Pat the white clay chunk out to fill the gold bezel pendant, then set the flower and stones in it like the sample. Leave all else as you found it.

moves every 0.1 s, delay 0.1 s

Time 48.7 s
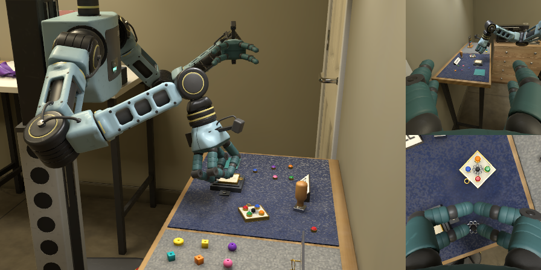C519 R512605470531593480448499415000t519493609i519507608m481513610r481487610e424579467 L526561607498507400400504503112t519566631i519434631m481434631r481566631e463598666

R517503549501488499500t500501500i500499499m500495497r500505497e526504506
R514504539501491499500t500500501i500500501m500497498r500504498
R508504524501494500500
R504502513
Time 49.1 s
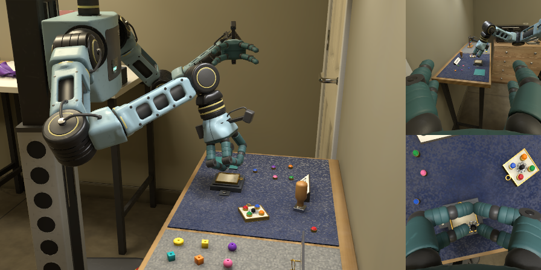C519 R518605486534593484460499409000t519493608i519507608m481513610r481487610e433579468 L526561607498507400400504503112t519566631i519434631m481434631r481566631e462598666

hold
Rt500501499i500498498m500495497r500504497
Rt500502498i500496497m500493496r500507496
Rt500501499i500498498m500495497r500505497
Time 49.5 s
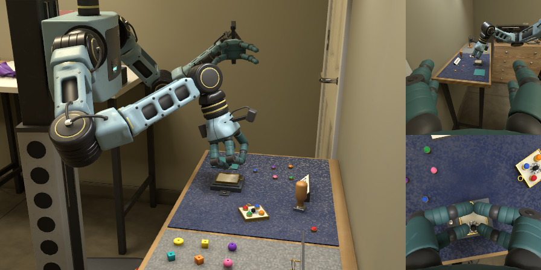C519 R520606489534593486462500407000t519493608i519507608m481513610r481487610e434580468 L526561607498507400400504503112t519566631i519434631m481434631r481566631e462598666

R499503500t500499500i500500499m500496498r500503498
R500509499t500499500i500501500
R501513499t500501500i500499500
R501514499m500495497r500504497
R500512500t500503498i500496497m500493495r500507495
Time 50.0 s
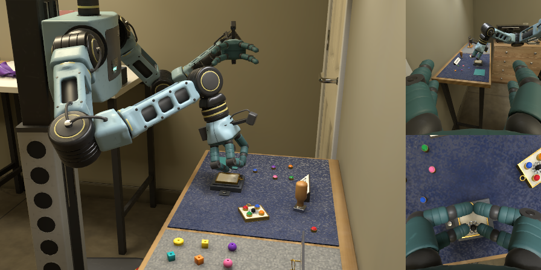C519 R520609489534593486462500407000t519493608i519507608m481513610r481487610e434580469 L526561607498507400400504503112t519566631i519434631m481434631r481566631e462598666

R499511500t500501499i500498499m500495497r500505497
R499508501t500499500i500500499m500497498r500504498
Ri500501500
Rt500501500i500499500
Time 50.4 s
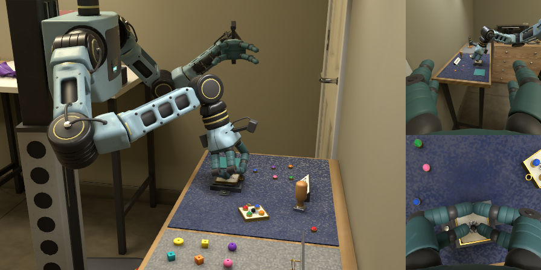C519 R520612489534593486462500407000t519493608i519507608m481513610r481487610e433581469 L526561607498507400400504503112t519566631i519434631m481434631r481566631e462598666

Ri500498499m500495497r500505497
R499501500t500503498i500496497m500493495r500507495
hold
Ri500496498r500507496
Rt500502499
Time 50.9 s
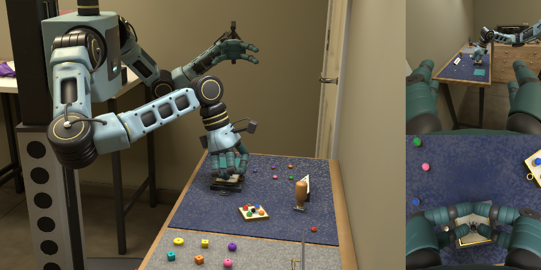C519 R520613489534593486462500407000t519494608i519506607m481513609r481487609e433581469 L526561607498507400400504503112t519566631i519434631m481434631r481566631e462598666

R499500500t500500499i500499499m500494496r500506496
R499498500t500495500i500505500m500499498r500501498
R499497500t500491501i500510501m500503499r500497499
Rt500491502i500510502m500504500r500496500
